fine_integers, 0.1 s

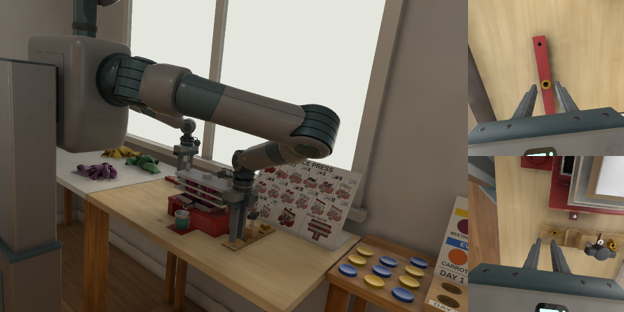R 392 -359 45, 0 0 -100, 100 -5 0, 25. L 675 202 48, 0 0 -100, -100 0 0, 48. Base. Camera -417 -927 542, 78 59 -22, 62 -77 11
39232,-35915,4525,22748,21645,18,2457,67512,20225,4790,22182,-22219,-4,4752,0,0,0

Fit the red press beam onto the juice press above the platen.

39220,-35892,4542,22749,21647,23,2457,67538,20277,4724,22214,-22233,23,4752,-2,0,-3
